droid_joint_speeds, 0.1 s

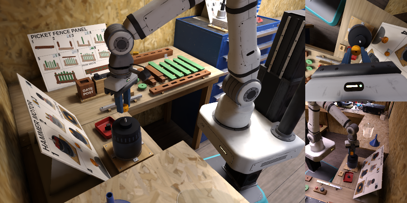R joints 1 13 106 0 61 -132, 530 -11 200, 0 0 -100, 75 66 0, 28. Torso joints 381. Camera 636 533 614, -29 -76 -58, -94 34 2

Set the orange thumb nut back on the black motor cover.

[-0.13, 0.04, 0.02, 0.00, -0.05, -0.40, 1.00, 0.000]
